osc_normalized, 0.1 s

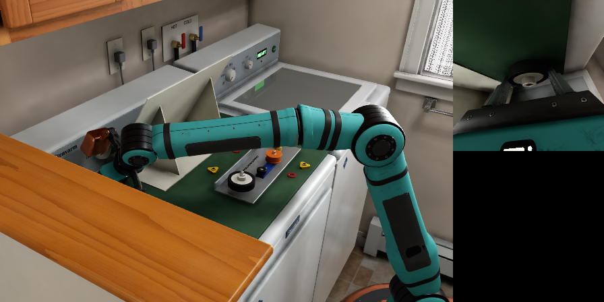R 847 430 29, 59 -10 -80, 15 99 0, 74. Camera 56 1133 743, 45 -73 -51, -84 -54 3

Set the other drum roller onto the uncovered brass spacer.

[-0.092, -0.032, 0.036, -0.012, -0.048, 0.000, -0.16]
